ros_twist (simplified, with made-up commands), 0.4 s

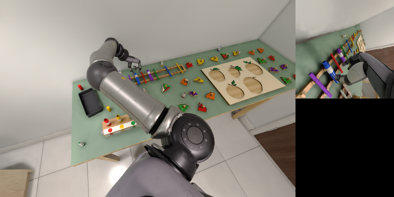R 488 -386 71, -24 13 -96, -49 -87 0, 19, tips 13 17 105, 13 61 106, 5 36 62, -8 34 55. Base. Head -48 58. Camera 97 -53 579, 35 -39 -85, -75 -66 0

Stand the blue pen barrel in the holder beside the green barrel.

twist: {linear: {x: 0.001, y: 0.002, z: -0.076}, angular: {x: 0.00, y: 0.00, z: 0.02}}
gripper: {position: 0.012}
thumb: {thumb_x: 0.000, thumb_y: 0.012, thumb_z: -0.001}
index: {index_x: 0.000, index_y: -0.010, index_z: -0.001}
middle: {middle_x: 0.000, middle_y: 0.000, middle_z: 0.000}
ring: {ring_x: 0.000, ring_y: 0.000, ring_z: 0.000}
cmd_vel: {linear: {x: 0.000, y: 0.000}, angular: {z: 0.000}}
head: {pan: 0.00, tilt: 0.00}
